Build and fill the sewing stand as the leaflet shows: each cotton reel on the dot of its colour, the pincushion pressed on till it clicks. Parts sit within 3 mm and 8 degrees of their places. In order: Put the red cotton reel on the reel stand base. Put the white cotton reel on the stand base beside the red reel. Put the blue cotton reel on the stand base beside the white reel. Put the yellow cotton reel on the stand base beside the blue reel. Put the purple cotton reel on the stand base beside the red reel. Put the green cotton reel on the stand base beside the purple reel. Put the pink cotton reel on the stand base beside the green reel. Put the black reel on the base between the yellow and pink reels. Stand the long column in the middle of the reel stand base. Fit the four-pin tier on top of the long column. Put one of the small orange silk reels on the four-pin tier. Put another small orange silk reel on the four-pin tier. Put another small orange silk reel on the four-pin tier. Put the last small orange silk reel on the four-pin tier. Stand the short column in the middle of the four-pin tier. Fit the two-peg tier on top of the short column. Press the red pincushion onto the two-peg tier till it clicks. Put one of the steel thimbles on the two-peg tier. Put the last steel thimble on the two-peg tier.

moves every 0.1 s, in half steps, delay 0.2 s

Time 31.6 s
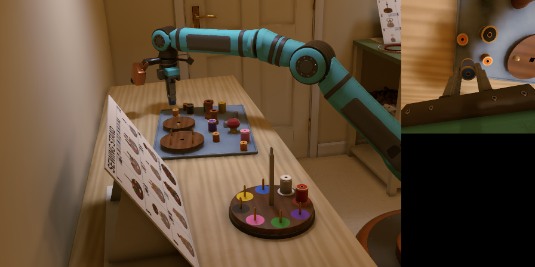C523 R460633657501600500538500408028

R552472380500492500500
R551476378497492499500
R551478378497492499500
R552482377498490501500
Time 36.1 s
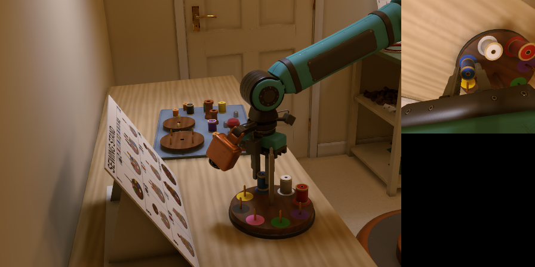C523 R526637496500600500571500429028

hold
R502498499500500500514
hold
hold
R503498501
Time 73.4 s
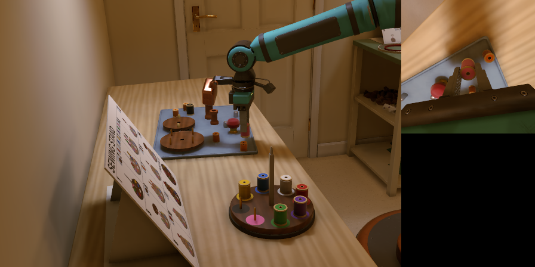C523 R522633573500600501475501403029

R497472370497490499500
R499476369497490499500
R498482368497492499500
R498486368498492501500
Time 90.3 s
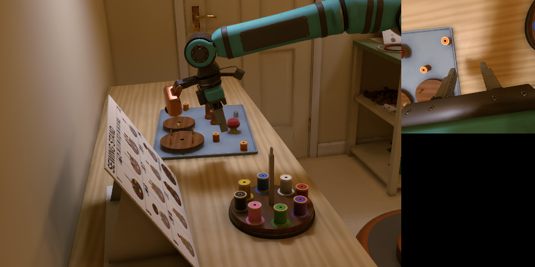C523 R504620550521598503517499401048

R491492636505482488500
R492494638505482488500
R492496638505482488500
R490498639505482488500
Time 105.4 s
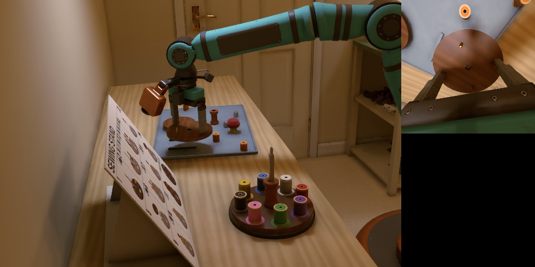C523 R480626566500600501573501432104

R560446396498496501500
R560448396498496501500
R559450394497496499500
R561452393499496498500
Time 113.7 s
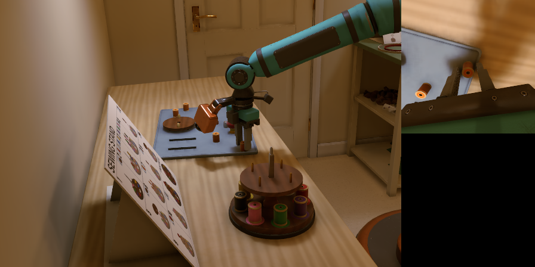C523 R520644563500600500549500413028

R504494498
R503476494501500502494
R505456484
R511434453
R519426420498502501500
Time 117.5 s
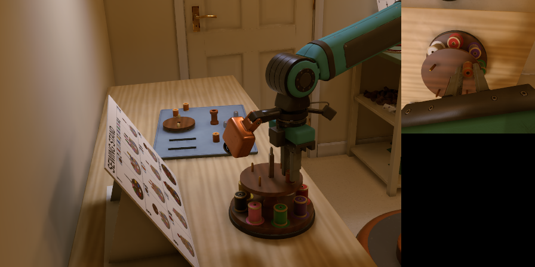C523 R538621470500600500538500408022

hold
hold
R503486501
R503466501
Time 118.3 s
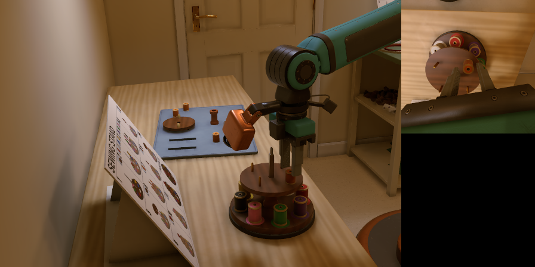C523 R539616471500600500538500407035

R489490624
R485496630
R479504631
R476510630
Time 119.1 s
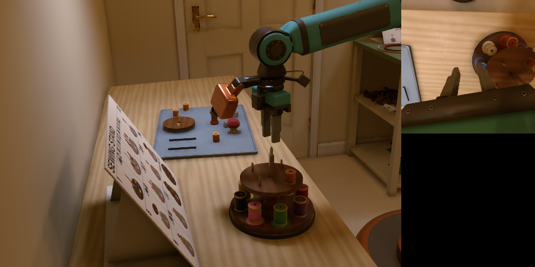C523 R532614511500600499537499407035

R461520627
R457522625
R455522624
R451526621
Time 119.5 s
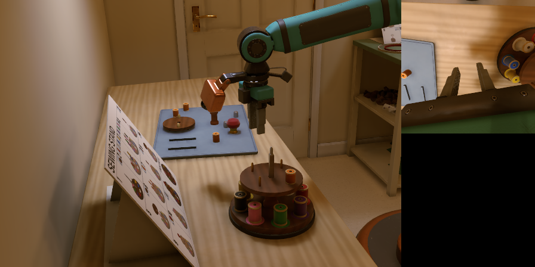C523 R526618533501600499537499407035

R448528620
R445530618
R443532614
R440534613
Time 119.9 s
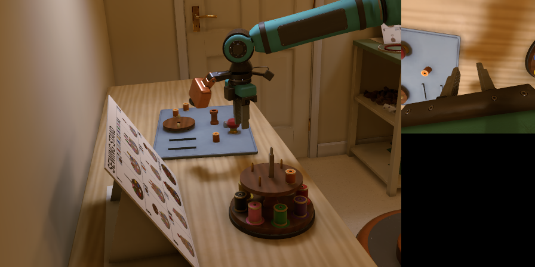C523 R517622554501600499538499407035

R437540608
R437544604
R447546583
R461544559
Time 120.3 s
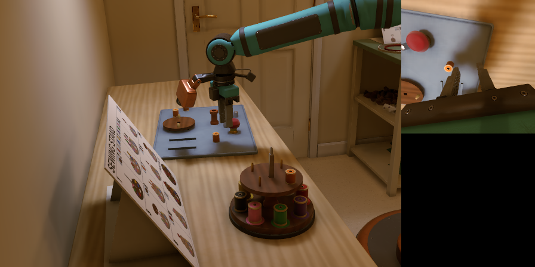C523 R506629574501600500537499407035

R478532532
R491516514
R499502503501500502500
hold
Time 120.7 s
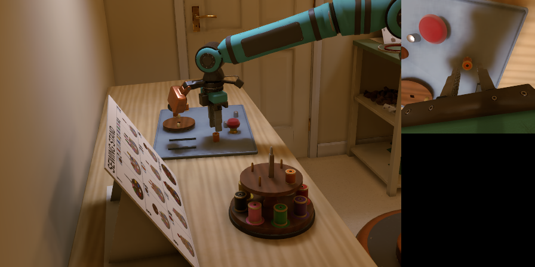C523 R499636584501600500538500407035

R502498499
hold
R502504499
R504514498
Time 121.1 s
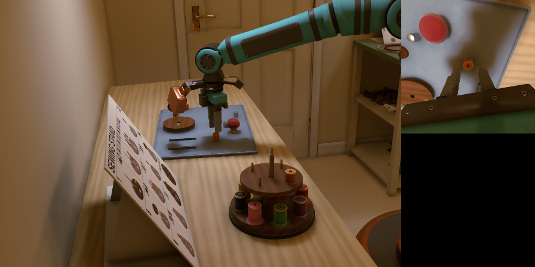C523 R499637584500600500538500407035

R504524498
R502530499
R503528501
R503522501
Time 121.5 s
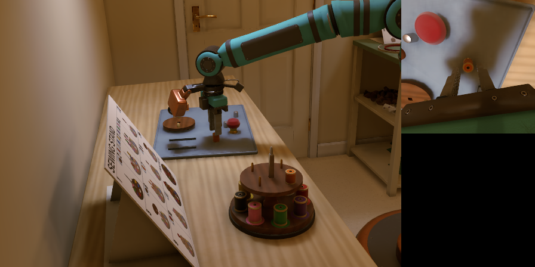C523 R499640584500600500538500407035

R502514499
R502506499500500500482
hold
hold
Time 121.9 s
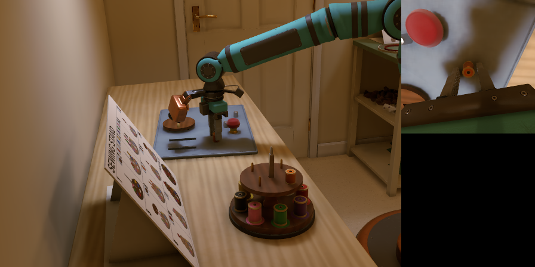C523 R499644584500600500538500407033

hold
R504498498501500502494
R503486496
R505468493
R513448473
R525436444
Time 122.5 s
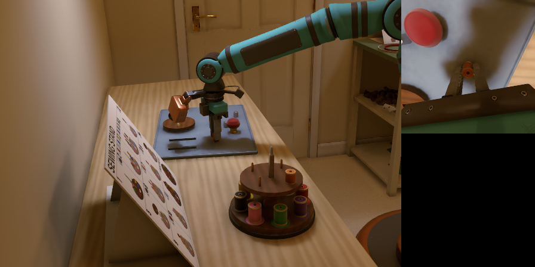C523 R499644584500600501538501407022

R535434413
R541438394
R545446388
R545452385
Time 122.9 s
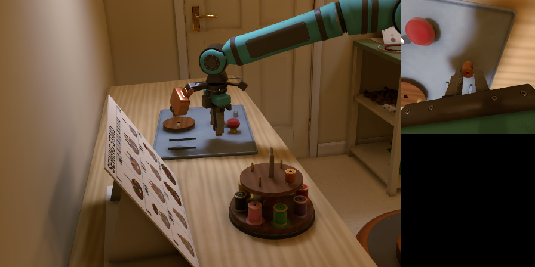C523 R502635576500600501538501407022

R548456382
R547458380
R547460380
R547462380
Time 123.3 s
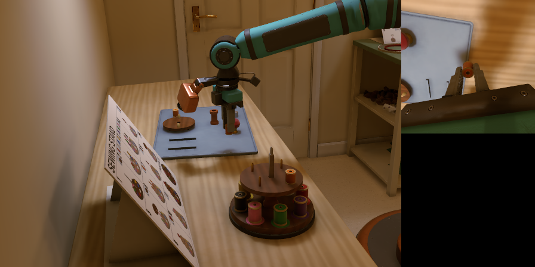C523 R510626556499600501538501407022

R547464380
R549466379
R549468379
R549468379
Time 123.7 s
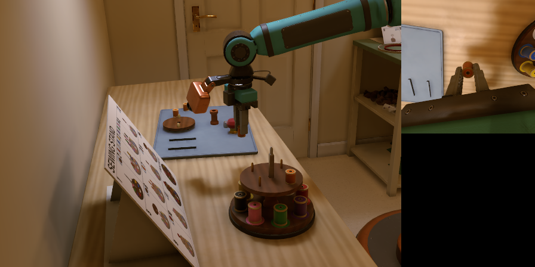C523 R518620535499600501538501407022

R548470377
R548472377
R548476377
R547480380
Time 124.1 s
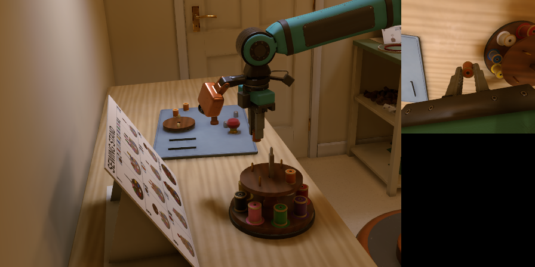C523 R526615514499600501538501407022

R542488396
R533498421
R519504451
hold
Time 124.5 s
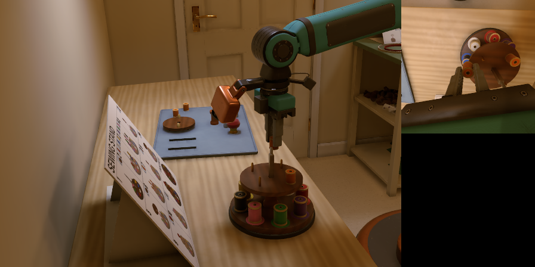C523 R534611494499600501538501407022

hold
R502500499
hold
hold
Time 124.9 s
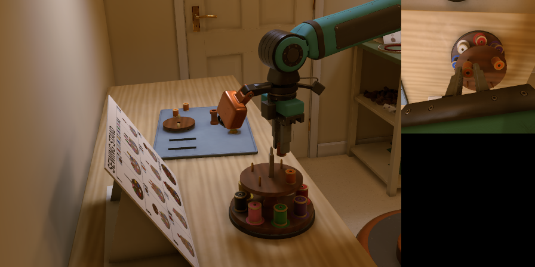C523 R536612487499600500538501407022

R503502501
R503510501499500498500
R503518501
R500522500
R502526499
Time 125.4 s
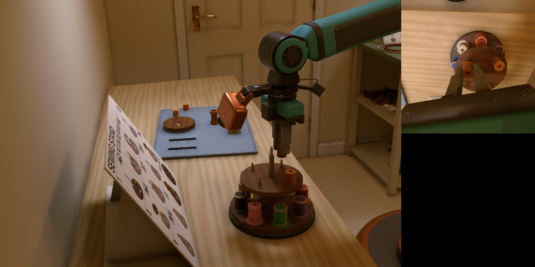C523 R536613487500600500538500407022

R502528499
R503528501
R503524501
R503514501
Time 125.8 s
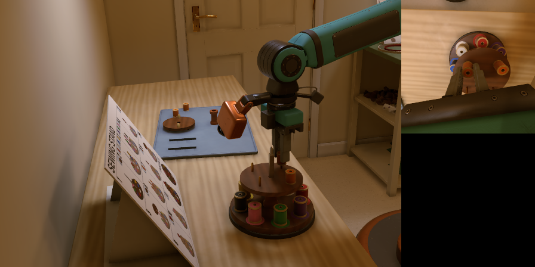C523 R536619487500600500538500407022

hold
hold
R500498500500500500513
hold
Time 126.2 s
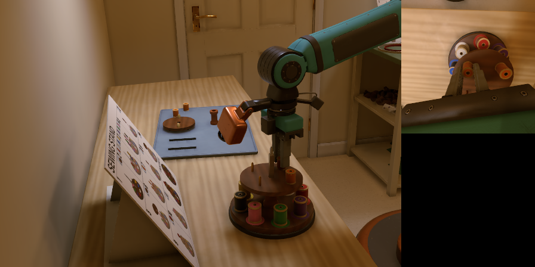C523 R536621487500600500538500407022

hold
R503498501
hold
R503486501
R503468501
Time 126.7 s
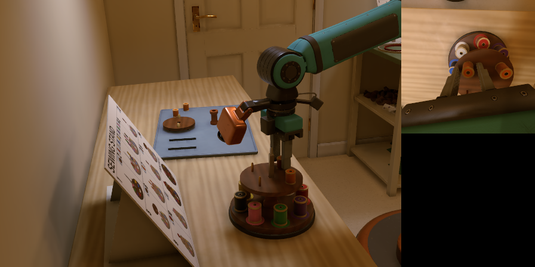C523 R536621487500600500538500407035

R495454516
R485454540
R470466571
R457478598
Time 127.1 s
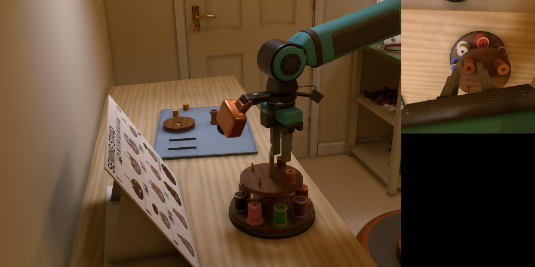C523 R536616489500600500538500407035

R448488616
R446494624
R445498627
R445502627
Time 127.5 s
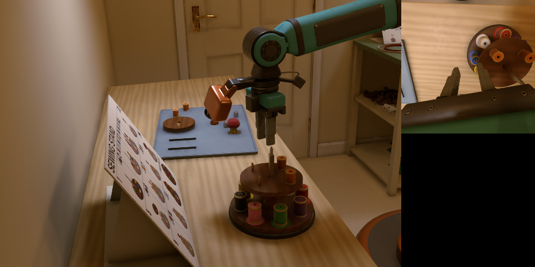C523 R528613505501600499537499407035

R445504627
R445506627
R445508627
R444508625
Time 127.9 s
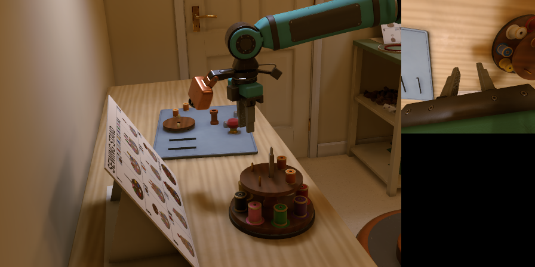C523 R518613527501600499537499407035

R446510624
R446510624501498502500
R447512626
R447512626
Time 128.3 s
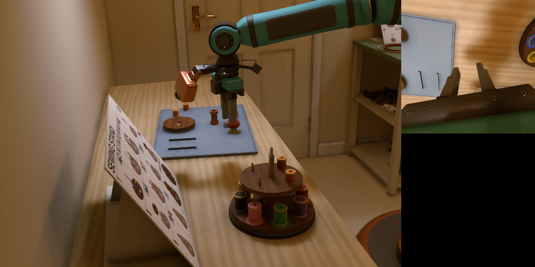C523 R508615549501600499538499407035

R444514625
R446514624
R446516624
R446516624
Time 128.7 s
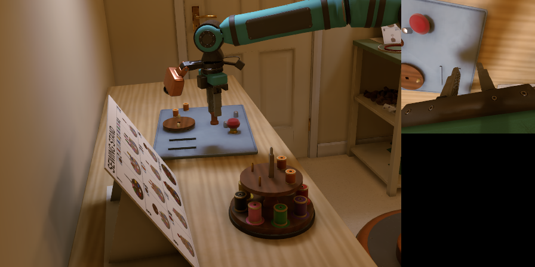C523 R498618571500600499538499408035

R446516624
R445518622
R448518623
R448520623
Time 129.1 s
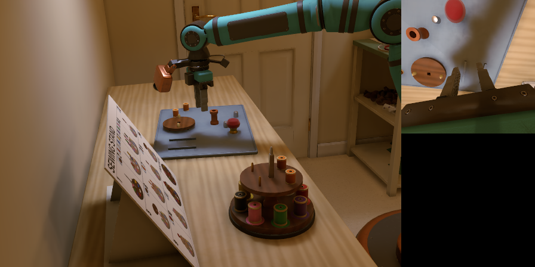C523 R488621592501600499538499408035

R448520623
R447522621
R447524621
R447528621
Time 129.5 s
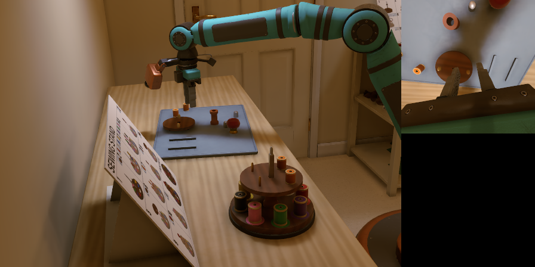C523 R478625614500600499538499408035

R448532620
R450536615
R459538597
R470536571
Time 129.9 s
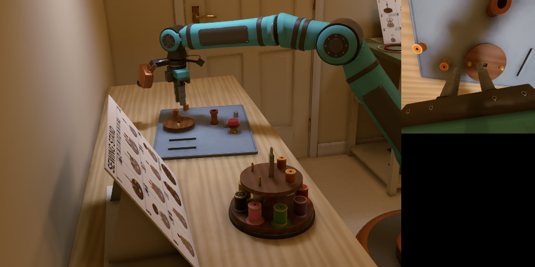C523 R468630635501600499538499408035

R485526540
R495512516
hold
R503498501
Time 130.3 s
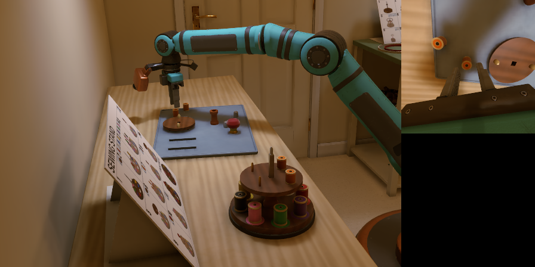C523 R463636647501600500538499408035

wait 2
R502504499
R502512499
R502524499
R503530501
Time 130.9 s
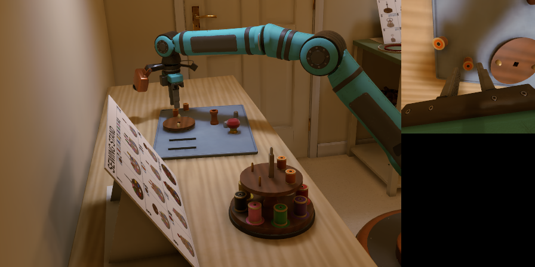C523 R463637647500600500538500408035

R503528501501500502500
R503520501
R502510499
R502506499500500500482
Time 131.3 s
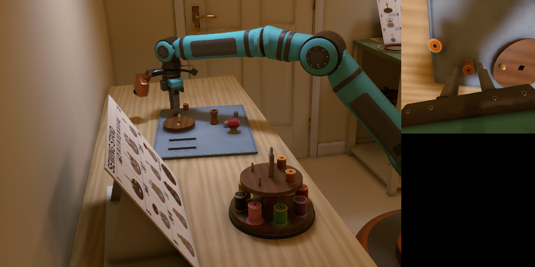C523 R463642647500600500538500408035

hold
R504498498
hold
hold
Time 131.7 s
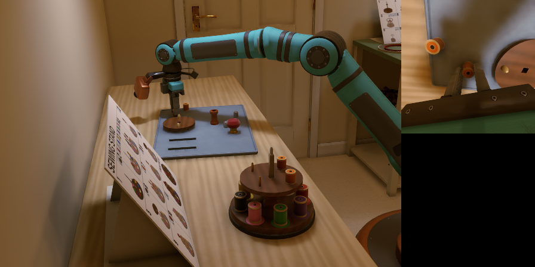C523 R462644647500600500538500408022

R504482498500500500494
R504460495
R510436476
R518420449
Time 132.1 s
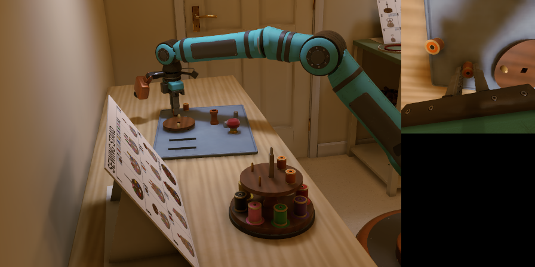C523 R463643647500600500538500408022

R529418419
R537424399
R540440388
R542450383
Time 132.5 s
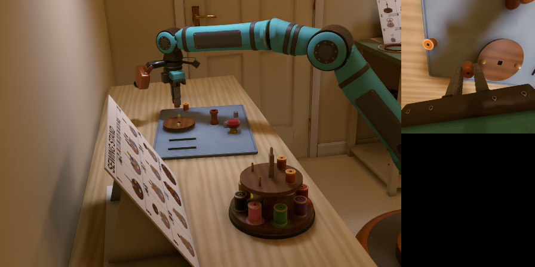C523 R466631638500600500538500408022

R543458380
R544462379
R544466379
R544468377
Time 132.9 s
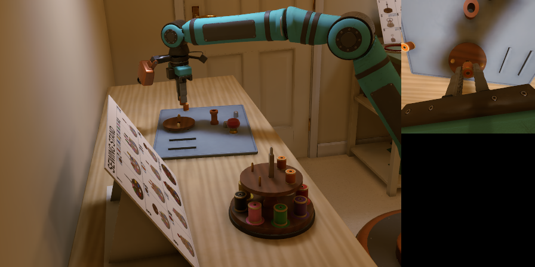C523 R473622618500600501538500408022

R544472377
R545474376
R545476376
R545476376
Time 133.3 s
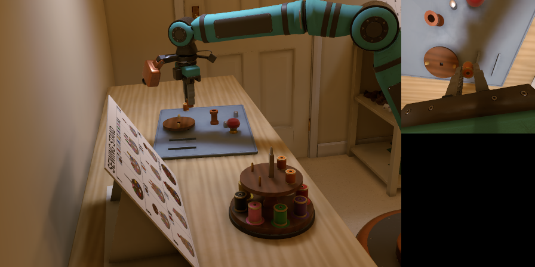C523 R480618596500600501538500408022

R544478375
R544482375
R544482375
R545484376
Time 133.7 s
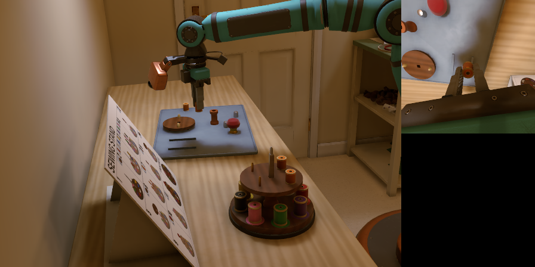C523 R488614575500600501538501408022

R545484376
R545486376
R544488375
R544488375
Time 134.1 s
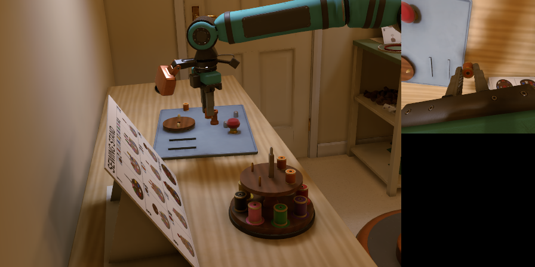C523 R495612553500600501538501408022

R544490375
R545490376
R545492376
R544492375
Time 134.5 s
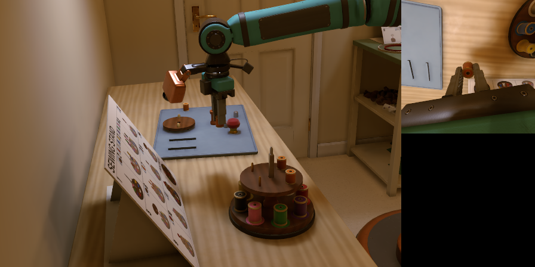C523 R503611531500600501538501408022

R544494375
R544498375
R545498376
R544502379
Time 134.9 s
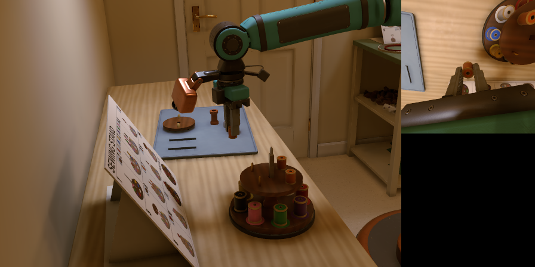C523 R510610510500600501538501408022

R539506395
R529510419
R518510449
R508506477500502500500
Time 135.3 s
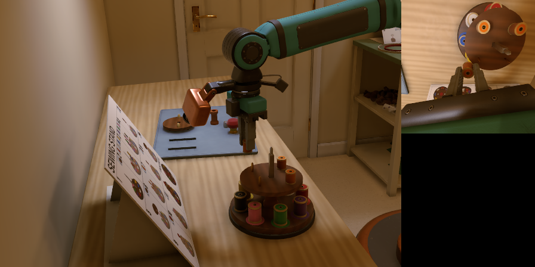C523 R517611490500600500538501408022

hold
R503498501
hold
hold
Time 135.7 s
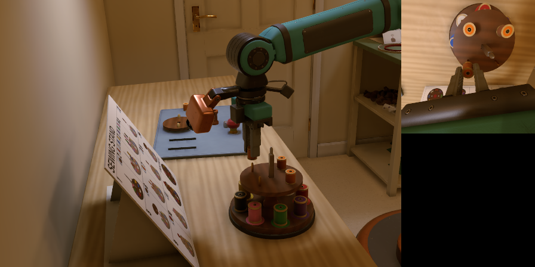C523 R519612485500600500538500407022

R502502499
R502510499
R502518499
R503522501
R501524502
